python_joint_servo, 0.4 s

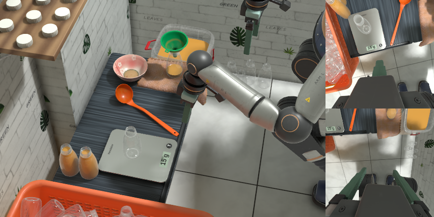R joints 70 2 -84 96 71 -97 91, 342 59 558, 0 0 -100, 0 -100 0, 80. L joints 21 46 -25 97 46 -90 22, 446 344 464, 15 1 -99, -1 -100 -1, 0. Torso joints 30. Camera 105 1316 1647, 26 -62 -74, -93 -38 -1
right.servo_j([1.224, 0.043, -1.462, 1.670, 1.232, -1.693, 1.587])
right.gripper.move(0.080)
left.servo_j([0.374, 0.798, -0.438, 1.694, 0.807, -1.568, 0.380])
left.gripper.move(0.000)
torso.move(0.030)

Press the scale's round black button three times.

left.servo_j([0.411, 0.638, -0.501, 1.347, 0.677, -1.280, 0.231])
